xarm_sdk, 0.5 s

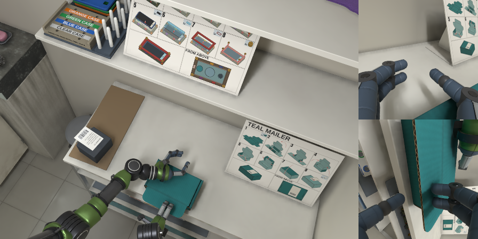R 497 -88 65, 83 -8 -56, 56 -5 83, 38, tips 0 -28 129, 12 27 130, -12 27 131. L 722 -70 100, 83 -51 -23, -53 -85 -4, 36, tips 0 27 145, 12 -26 147, -12 -26 146. Base. Camera 183 -193 1407, 48 14 -87, 36 -93 5
right.set_servo_cartesian([496.6, -87.8, 64.7, 123.9, 0.1, 84.8])
right.set_gripper_position(253)
right.move_thumb(0.0, -27.9, 129.3)
right.move_index(11.5, 26.6, 130.3)
right.move_middle(-11.5, 26.8, 130.8)
left.set_servo_cartesian([722.2, -69.8, 99.8, -170.7, -76.4, -41.1])
left.set_gripper_position(241)
left.move_thumb(0.0, 27.2, 145.0)
left.move_index(11.5, -25.8, 146.6)
left.move_middle(-11.5, -25.6, 146.5)
base.move(0.0, 0.0, 0.0)

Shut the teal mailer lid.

right.set_servo_cartesian([496.4, -88.1, 64.4, 123.9, 0.1, 84.8])
right.set_gripper_position(248)
right.move_thumb(0.0, -28.0, 129.2)
right.move_index(11.5, 26.1, 130.1)
right.move_middle(-11.5, 25.7, 130.7)
left.set_servo_cartesian([724.3, -93.0, 77.6, -149.2, -78.9, -61.2])
left.set_gripper_position(242)
left.move_thumb(0.0, 27.9, 145.1)
left.move_index(11.5, -25.7, 146.6)
left.move_middle(-11.5, -25.8, 146.4)
